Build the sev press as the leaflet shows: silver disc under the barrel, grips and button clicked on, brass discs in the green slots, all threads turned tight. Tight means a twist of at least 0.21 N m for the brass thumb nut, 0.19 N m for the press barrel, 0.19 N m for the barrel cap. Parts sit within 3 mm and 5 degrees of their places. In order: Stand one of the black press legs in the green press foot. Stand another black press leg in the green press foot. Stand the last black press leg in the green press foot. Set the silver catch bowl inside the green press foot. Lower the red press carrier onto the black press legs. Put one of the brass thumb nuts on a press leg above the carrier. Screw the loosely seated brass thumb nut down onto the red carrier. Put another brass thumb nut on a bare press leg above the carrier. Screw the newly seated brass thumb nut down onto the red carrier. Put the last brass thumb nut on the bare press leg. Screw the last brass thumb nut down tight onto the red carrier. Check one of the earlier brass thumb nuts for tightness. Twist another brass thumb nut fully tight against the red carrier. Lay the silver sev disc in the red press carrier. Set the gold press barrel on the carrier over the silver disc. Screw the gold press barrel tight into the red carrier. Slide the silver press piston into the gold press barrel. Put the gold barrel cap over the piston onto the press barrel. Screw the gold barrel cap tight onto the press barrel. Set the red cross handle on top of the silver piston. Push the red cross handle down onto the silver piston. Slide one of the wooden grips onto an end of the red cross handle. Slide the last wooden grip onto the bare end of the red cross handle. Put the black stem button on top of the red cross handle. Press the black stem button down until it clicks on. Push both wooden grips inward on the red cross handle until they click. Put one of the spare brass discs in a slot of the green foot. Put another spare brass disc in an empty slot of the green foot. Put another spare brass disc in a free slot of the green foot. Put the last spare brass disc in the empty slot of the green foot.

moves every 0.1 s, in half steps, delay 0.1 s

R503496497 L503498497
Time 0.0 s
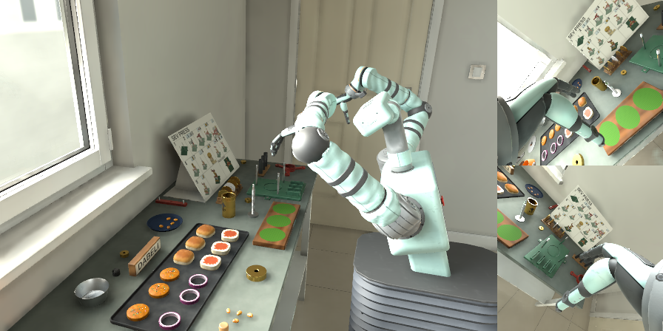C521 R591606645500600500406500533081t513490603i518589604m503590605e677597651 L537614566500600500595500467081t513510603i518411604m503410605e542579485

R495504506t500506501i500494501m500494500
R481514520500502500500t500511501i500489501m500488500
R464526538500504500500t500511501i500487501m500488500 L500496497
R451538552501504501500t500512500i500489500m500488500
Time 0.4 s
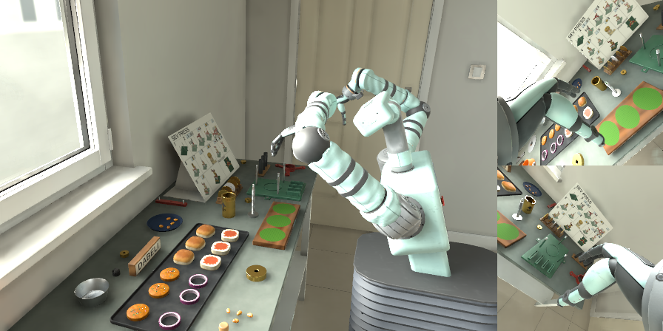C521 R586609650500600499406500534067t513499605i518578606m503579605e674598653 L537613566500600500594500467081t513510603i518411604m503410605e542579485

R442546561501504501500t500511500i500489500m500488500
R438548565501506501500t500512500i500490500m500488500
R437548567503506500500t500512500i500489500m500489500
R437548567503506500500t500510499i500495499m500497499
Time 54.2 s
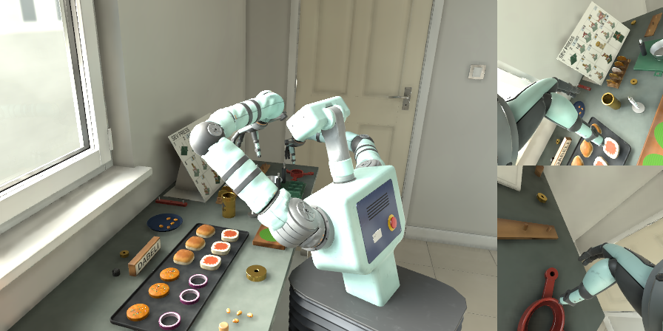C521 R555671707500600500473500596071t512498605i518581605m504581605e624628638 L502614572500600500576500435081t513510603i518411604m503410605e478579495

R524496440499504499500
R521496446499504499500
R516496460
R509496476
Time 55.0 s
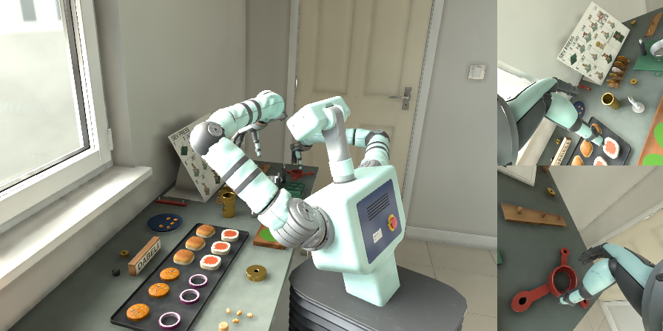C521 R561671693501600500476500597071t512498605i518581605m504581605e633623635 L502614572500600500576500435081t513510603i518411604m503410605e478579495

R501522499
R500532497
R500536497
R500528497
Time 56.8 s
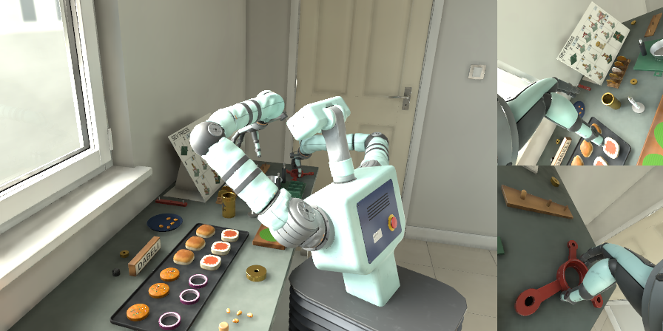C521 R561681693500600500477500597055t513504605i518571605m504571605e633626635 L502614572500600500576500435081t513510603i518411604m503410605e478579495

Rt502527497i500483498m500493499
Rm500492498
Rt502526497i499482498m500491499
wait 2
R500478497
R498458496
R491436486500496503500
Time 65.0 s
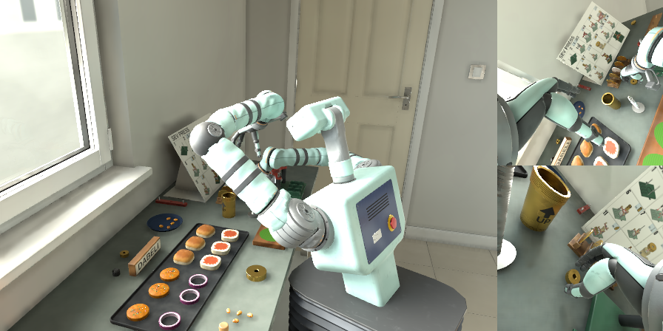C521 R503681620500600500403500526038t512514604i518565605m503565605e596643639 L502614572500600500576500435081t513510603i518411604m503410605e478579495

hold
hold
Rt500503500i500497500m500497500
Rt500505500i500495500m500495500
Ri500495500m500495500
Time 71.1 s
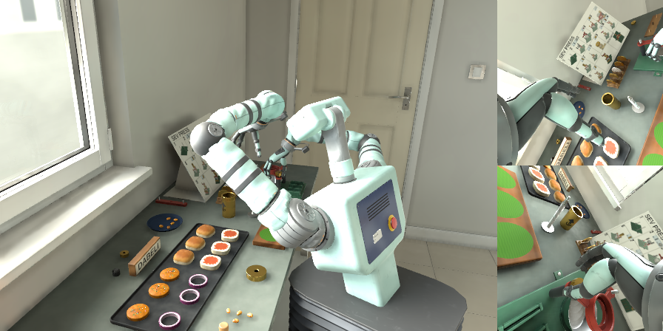C521 R530659630500600500403500475046t514507605i518565605m503566605e623629638 L502614572500600500576500435081t513510603i518411604m503410605e478579495

R470496505t498508499
R478498518t494510499
R488498527
R504500531t491502499
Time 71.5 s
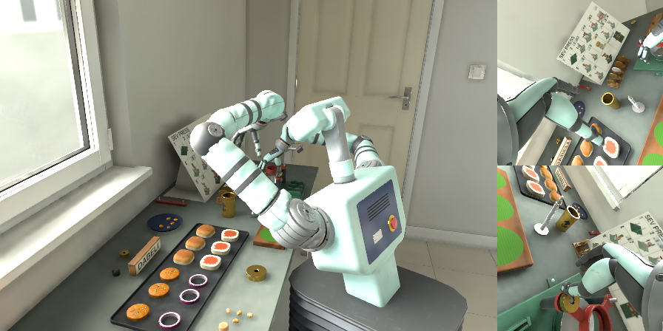C521 R525659632500600500403500475036t519517604i518565605m503566605e618631639 L502614572500600500576500435081t513510603i518411604m503410605e478579495

R518500528t491497500
R529500516t494494500
R533498503t497491501
R529498489t500490501
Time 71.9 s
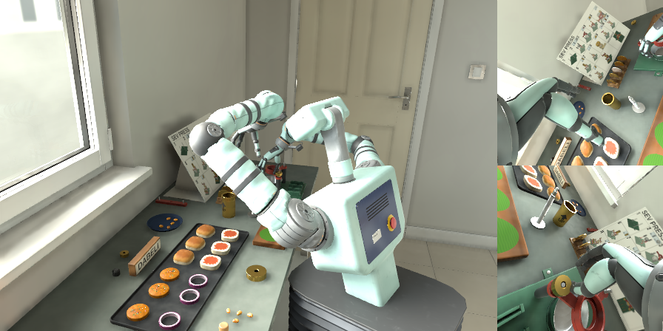C521 R528659637500600500403500475033t508520603i518565605m503566605e622630638 L502614572500600500576500435081t513510603i518411604m503410605e478579495

R523496478t503492501
R511496471t505495501
R496496469t506498501
R485496475t506501501
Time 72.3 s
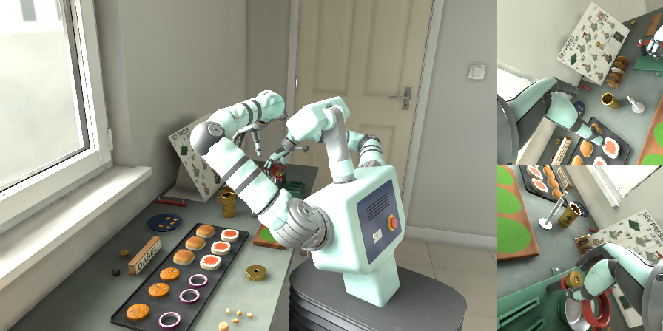C521 R532659632500600500403500475045t508507604i518565605m503566605e625629638 L502613572500600500576500435081t513510603i518411604m503410605e478579495

R477496481t506505500
R471496492t504508500
R470498505t502511500
R478498518t497512500
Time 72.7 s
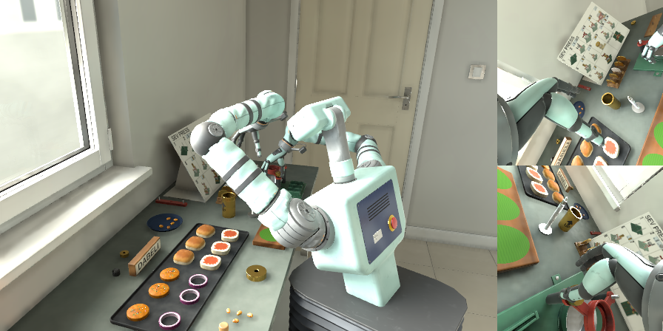C521 R527659630500600500403500475048t519505605i518565605m503566605e620631639 L502613572500600500576500435081t513510603i518411604m503410605e478579495

R489498526t495509500
R504498531
R515500528t491499500
R526500519t491493500
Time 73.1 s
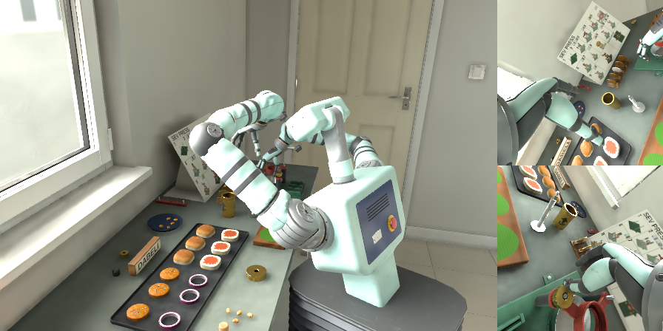C521 R525659635500600500403500475030t517523604i518565605m503566605e619631639 L502614572500600500576500435081t513510603i518411604m503410605e478579495

R533500506t493489500
R531498491t497487501
R523496478t501488501
R512496470t505492501
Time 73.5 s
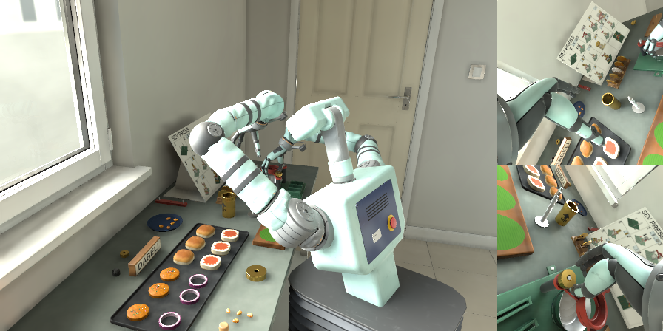C521 R530660636500600500403500475036t506516603i518565605m503566605e624630638 L502614572500600500576500435081t513510603i518411604m503410605e478579495

R499496469t507495500
R485498475t507500500
R475498482t506503500
R473496494t504507500
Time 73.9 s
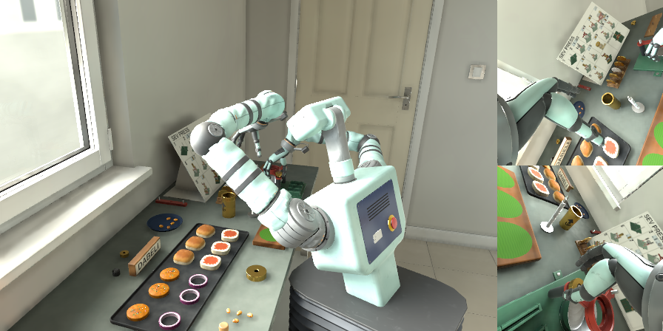C521 R530660630500600500403500475049t513504604i518565605m503566605e623630638 L502614572500600500576500435081t513510603i518411604m503410605e478579495

R473496505t501510500
R479498519t497512500
R488498527t494510500
R502500530t490506500
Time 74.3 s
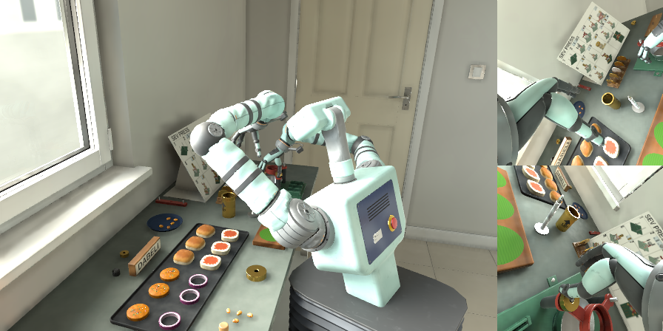C521 R525659632500600500403500475038t523515604i518565605m503566605e618631639 L502613571500600500576500435081t513510603i518411604m503410605e478579495

R516500529t490500501
R527500520t490495501
R533500506t493490501
R531498491t497488501
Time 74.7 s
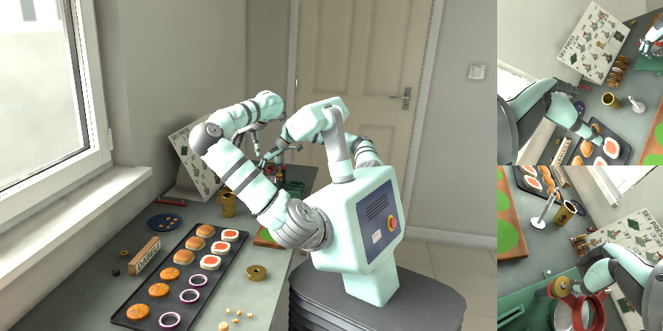C521 R527659636500600500403500475029t511524603i518565605m503566605e620631639 L502614572500600500576500435081t513510603i518411604m503410605e478579495

R523498478t501489501
R512496470t505492501
R499496469t507495500
R487496474t509499500
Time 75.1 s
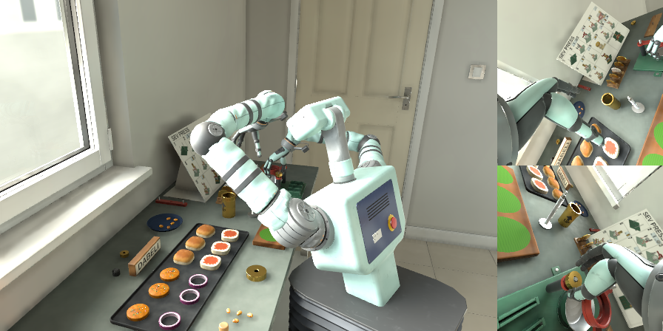C521 R532660633500600500403500475045t506508604i518565605m503566605e625629638 L502614572500600500576500435081t513510603i518411604m503410605e478579495

R477498481t508504500
R471496492t506508500
R470496505t503511500
R478498518t499513500
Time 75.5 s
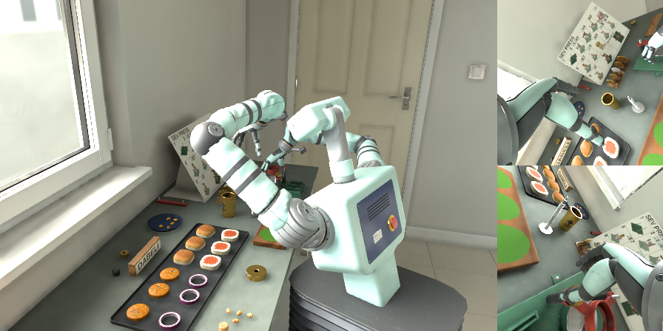C521 R527660630500600500403500475049t519504604i518565605m503566605e620631639 L502613572500600500576500435081t513510603i518411604m503410605e478579495

R488498527t495512500
R501498531t489511500
R515500531t487505500
R527502520t487497501
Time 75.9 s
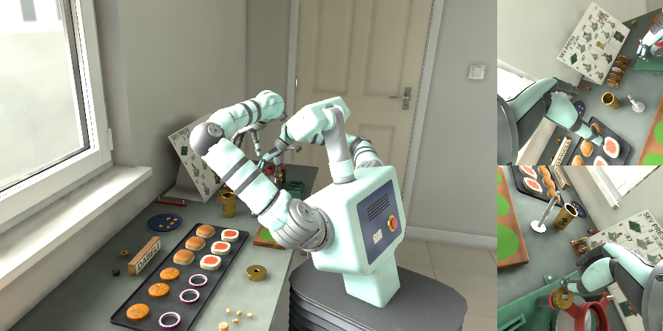C521 R525659634500600500403500475030t521523603i518565605m503566605e619631639 L502614571500600500576500435081t513510603i518411604m503410605e478579495

R534502508t490491501
R532500492t494486502
R526498478t499485502
R513496471t504487502
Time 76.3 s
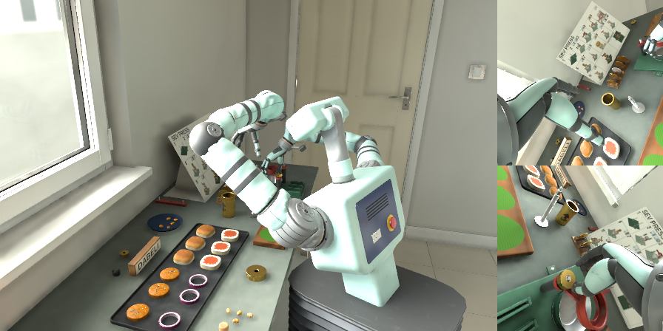C521 R531660636500600500403500475034t503519603i518565605m503566605e625629638 L502614572500600500576500435081t513510603i518411604m503410605e478579495

R500496467t508491501
R486496471t510496501
R475498479t510501501
R470498494t508506500
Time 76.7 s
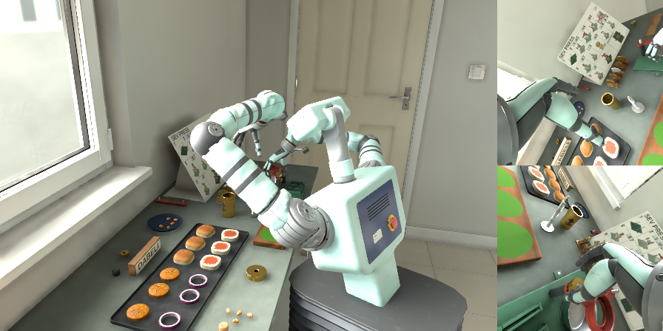C521 R530660630500600500403500475051t510502604i518565605m503566605e623630638 L502613572500600500576500435081t513510603i518411604m503410605e478579495

R472498506t504510500
R478496518t499513500
R488498527t496513500
R501498531t490513500
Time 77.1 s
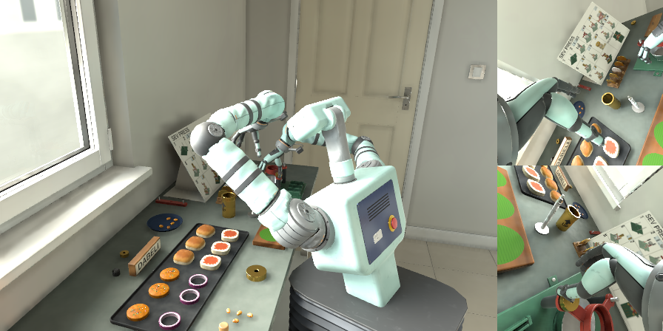C521 R525660631500600500403500475046t527506604i518565605m503566605e618632639 L502613572500600500576500435081t513510603i518411604m503410605e478579495

R512498531t484510500
R523500525t483501500
R533502512t485493501
R535502498t487486502
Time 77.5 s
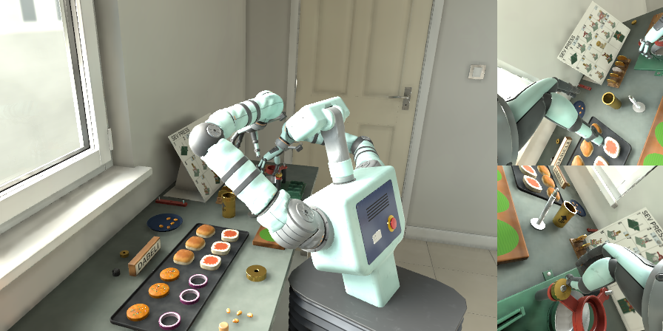C521 R527659636500600500403500475022t517531601i518565605m503566605e622631639 L501614572500600500576500435081t513510603i518411604m503410605e478579495

R532502486t490478503
R524502489t495470505
Rt497465505
Rt501460505
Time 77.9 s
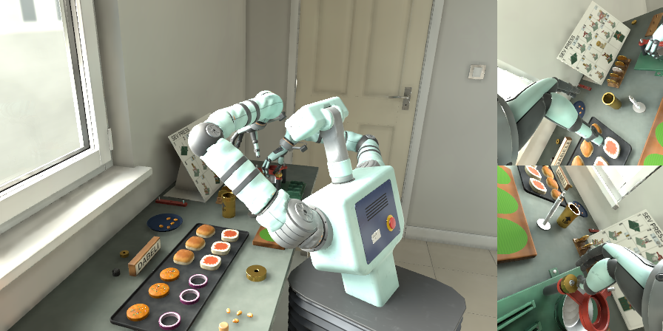C521 R530659634500600500403500475016t503537598i518565605m503566605e625629638 L501614572500600500576500435081t513510603i518411604m503410605e478579495

Rt504455504
Rt507452503
Rt512451501
Rt516452499
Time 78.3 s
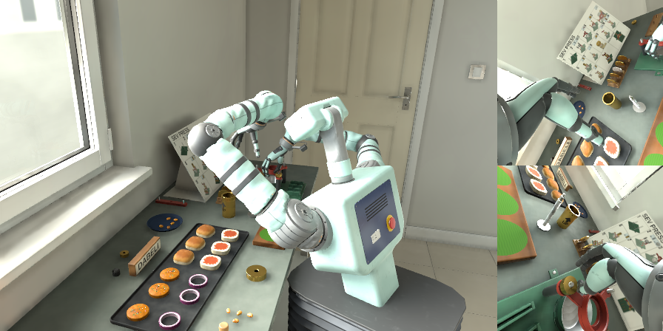C521 R530658634500600501403500474026t497527600i518565605m503566605e624629638 L501614571500600500576500435081t513510603i518411604m503410605e478579495

Rt521456498
R518504504t525459498
R520496502t528462498
R521486501t528465498
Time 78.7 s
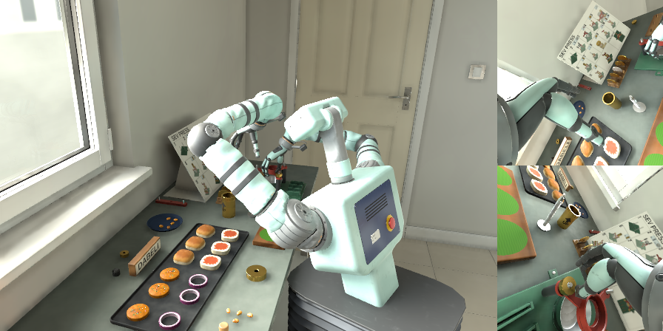C521 R529658634500600501404500473030t499522602i518565605m503566605e624629638 L501614572501600500576499435081t513510603i518411604m503410605e478579495

R523480499t527468498
R517482500t509501499
R514492502t493517503
R509498503t489519503
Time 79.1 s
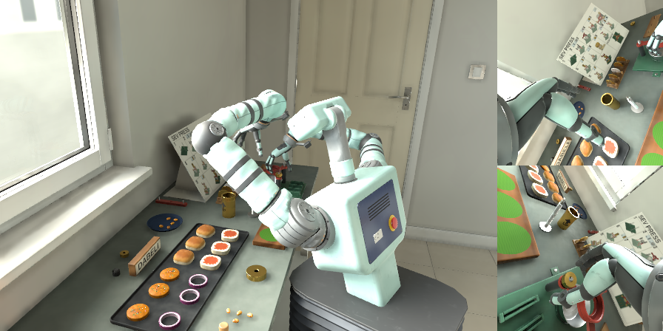C521 R534655634500600500403500475057t523496603i518565605m503566605e628627637 L503613572500600500576500435081t513510603i518411604m503410605e478579495

Rt492514501
Rt496508500
hold
hold
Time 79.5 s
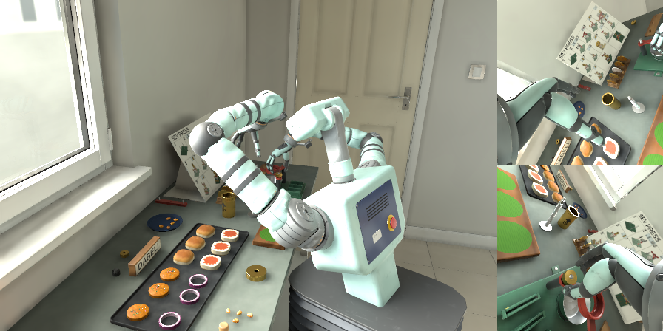C521 R535655635500600500403500475041t514512605i518565605m503566605e628627637 L502614572500600500576500435081t513510603i518411604m503410605e478579495

R503504497
R501514499
R501516499
R501516499
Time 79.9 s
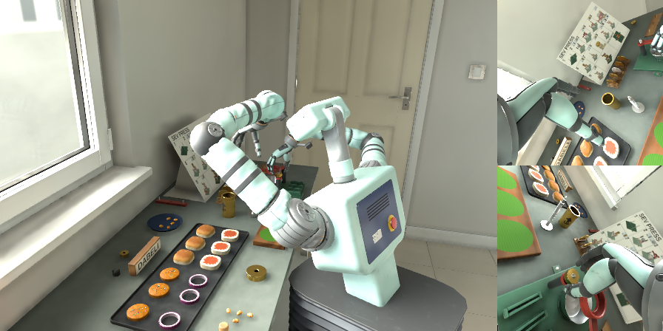C521 R535657635500600500403500475040t513513605i518565605m503566605e628627637 L502614572500600500576500435081t513510603i518411604m503410605e478579495

R500512497
hold
hold
R503476497 L484508491500502500500t500499500i500501500m500501500
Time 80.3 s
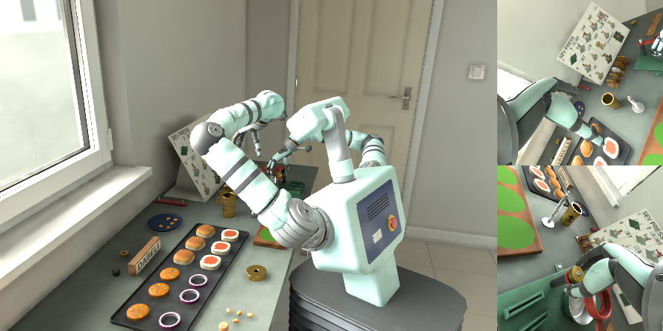C521 R535660635500600500403500475040t513513605i518565605m503566605e629628637 L502614572500600500576500435081t513510603i518411604m503410605e478579495

R503454500 L466520481500504500500t500494501i500506501m500507500
R506430508501502499500 L447530469500506500500t500489501i500511501m500512500
R512412519501506499500 L431540460500506500500t500485501i500514501m500512500
R519404532500510500500 L422546454500508500500t500487500i500512500m500512500
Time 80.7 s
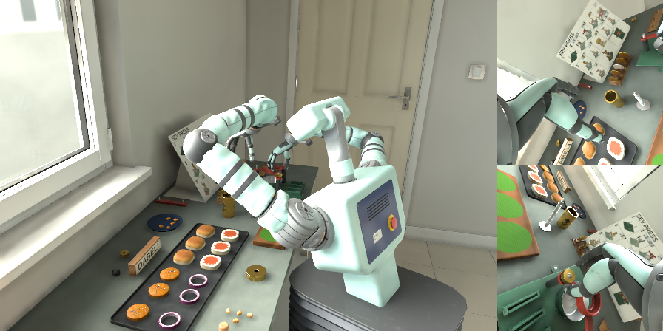C521 R536649637500600500403500476040t513513605i518565605m503566605e628623636 L493619568500600500574500432070t513502605i518420605m503419605e470587487

R524404539500512500500 L419548454500508500500t500489500i500511500m500512500
R527404542500512500500 L418548456500508500500t500497500i500501500m500502500
R525406540500512500500 L418548453500508500500t501483498i500510499m500506499
R522412538501512499500 L418548453500508500500t500496500i500504500m500504500
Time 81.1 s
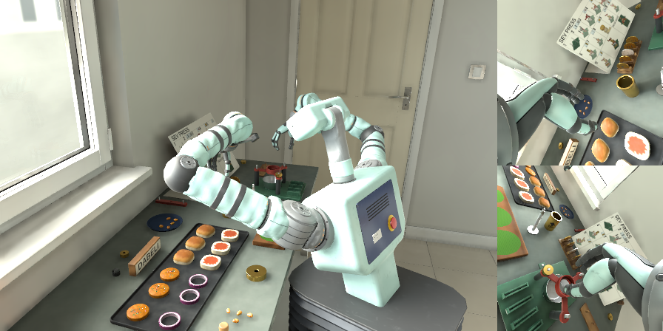C521 R541628646500600500401500485040t513513605i518565605m503566605e626617636 L475630559500600500569500428049t513491605i518430606m503429605e462601471

R521422533501510499500 L419548454500508500500t500498500m500505500
R515444522501508499500 L418548456500508500500t500492499i500506499m500504500
R509464514 L417548454500508500500t500502500i500500499m500501500
R506482505500502500500 L419546454500508503500i500499500
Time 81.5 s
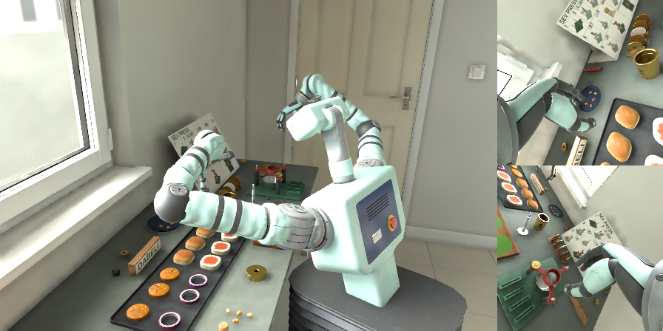C521 R545614652501600500400501491040t513513605i518565605m503566605e622612636 L457642549501600500565499424033t513482604i518438605m504435605e461610456

R503494500 L419548454500510503500
L419548454500510500500
L419548454500508500500
L418548456500508500500
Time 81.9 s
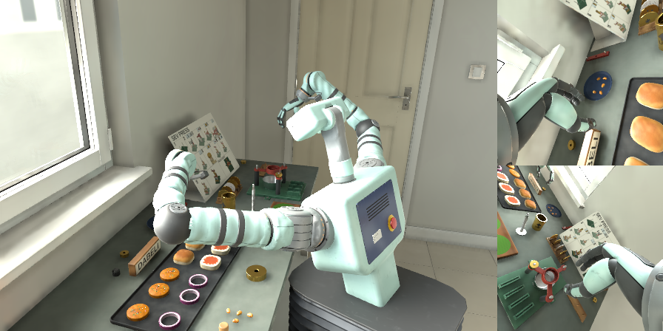C521 R545613653500600500400500492040t513513605i518565605m503566605e622612636 L438653539501600500559499419039t513486604i518435605m504435605e463616446

L418548456500508503500
L419548454500508503500
L421546456500508500500
L427542458500508500500
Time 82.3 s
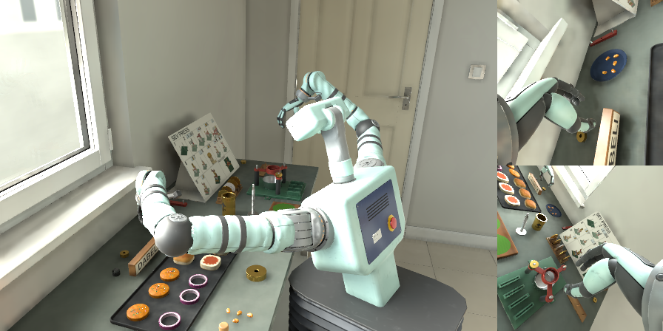C521 R545613653501600500400500492040t513513605i518565605m503566605e622612636 L422663531501600500554500416039t513486604i518435605m504435605e464619443

L435538464500508503500
L454526473500506503500
L474516484
L488504492
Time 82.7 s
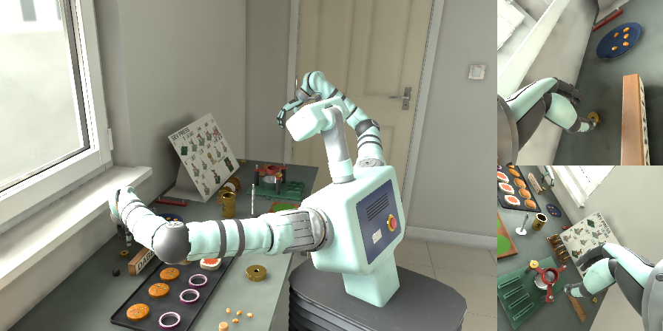C521 R545613653501600500400501492040t513513605i518565605m503566605e622612636 L407672523501600500549500413039t513486604i518435605m504435605e462624444

hold
hold
hold
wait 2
L504494498
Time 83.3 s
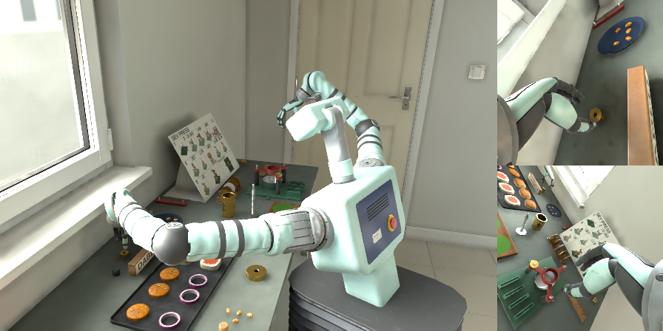C521 R545613653501600500400501492040t513513605i518565605m503566605e622612636 L406672523500600500550500413039t513486604i518435605m504435605e462624445

hold
hold
hold
L503510500
L503524500
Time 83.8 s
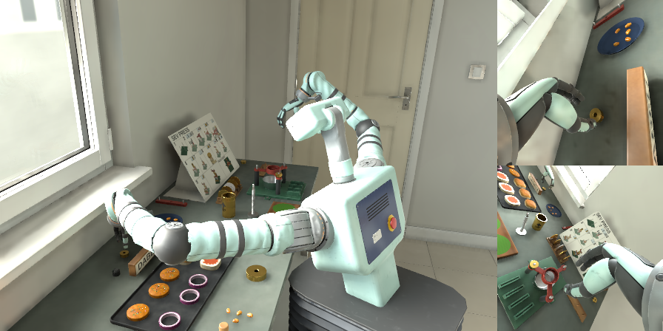C521 R545613653501600500400501492040t513513605i518565605m503566605e622612636 L406672523500600500550500413039t513486604i518435605m504435605e462624444

L501534499
L501536499
L504528498
L503518500
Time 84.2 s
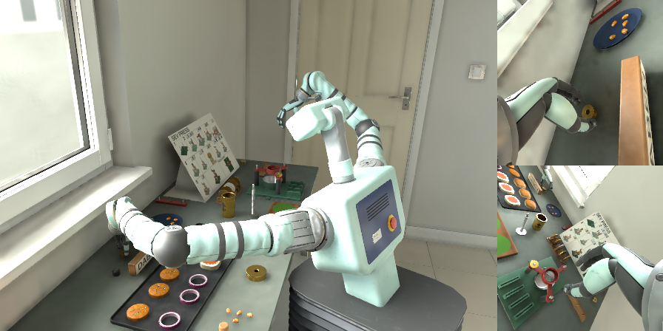C521 R545613653501600500400501492040t513513605i518565605m503566605e622612636 L406680523500600500550500413039t513486604i518435605m504435605e462627445

hold
hold
Lt500497500i500503500m500502500
Lt500495500i500505500m500505500
Li500505500
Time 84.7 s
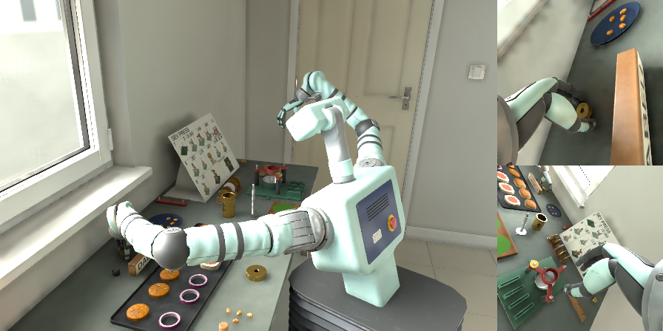C521 R545613653501600500400501492040t513513605i518565605m503566605e622612636 L407682523500600500550500413038t513486604i518436605m504435605e462627445

Lt500496500i500505500m500505500
L503498497t500496500i500505500m500505500
Li500505500m500505500
L501498499t500496500i500505500m500505500
